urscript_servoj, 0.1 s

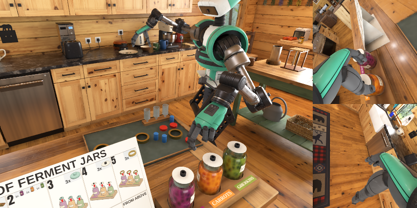R joints 93 64 -72 121 -110 89 -121, 432 -215 1273, 0 0 -100, 100 -7 0, 96, tips 15 -12 123, 21 106 124, 4 106 125, -13 107 122, -28 104 102. L joints -29 39 70 107 49 -86 1, 202 668 1129, 0 0 -100, -78 -62 0, 70, tips 14 -4 125, 24 -89 126, 7 -89 126, -10 -41 63, -22 -40 57. Torso joints 421. Base. Camera 371 1212 1547, -3 -89 -46, -100 3 1
servoj([1.6236, 1.1184, -1.2639, 2.1172, -1.9208, 1.5520, -2.1160]) # right
rq_move(0) # right
set_thumb([0.015, -0.012, 0.123]) # right
set_index([0.021, 0.106, 0.124]) # right
set_middle([0.004, 0.106, 0.125]) # right
set_ring([-0.013, 0.107, 0.122]) # right
set_little([-0.028, 0.104, 0.102]) # right
servoj([-0.5060, 0.6762, 1.2286, 1.8730, 0.8564, -1.5084, 0.0095]) # left
rq_move(68) # left
set_thumb([0.014, -0.004, 0.125]) # left
set_index([0.024, -0.089, 0.126]) # left
set_middle([0.007, -0.089, 0.126]) # left
set_ring([-0.010, -0.041, 0.063]) # left
set_little([-0.022, -0.040, 0.057]) # left
set_torso([0.421])
set_base([0.000, 0.000, 0.0000])

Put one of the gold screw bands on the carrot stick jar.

servoj([1.6254, 1.1171, -1.2627, 2.1165, -1.9190, 1.5540, -2.1159]) # right
servoj([-0.4879, 0.6971, 1.0904, 1.9702, 0.7651, -1.5119, 0.2238]) # left
rq_move(22) # left
set_thumb([0.015, 0.005, 0.124]) # left
set_index([0.024, -0.098, 0.126]) # left
set_middle([0.007, -0.098, 0.126]) # left
set_ring([-0.010, -0.041, 0.064]) # left
set_little([-0.021, -0.040, 0.058]) # left
set_torso([0.420])
set_base([0.000, 0.000, 0.0002])
